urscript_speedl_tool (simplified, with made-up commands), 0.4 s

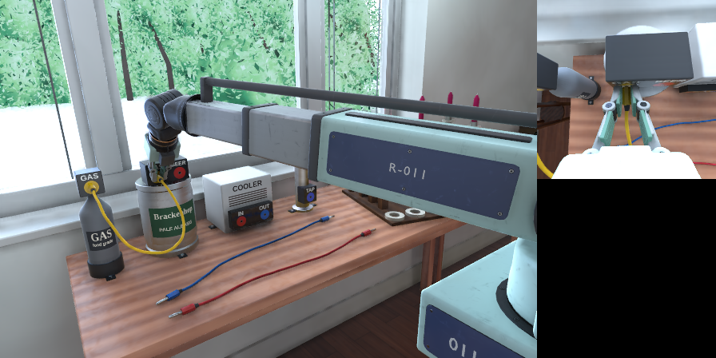R -299 243 908, -34 77 54, 85 0 53, 13. Base. Camera 1269, -2 29 96, 100 5 0

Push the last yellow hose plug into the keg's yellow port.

speedl(in_tool([-0.023, 0.001, -0.031, 0.00, -0.09, -0.01]), a=5)
rq_move(193)
set_base([0.000, 0.000, -0.002])
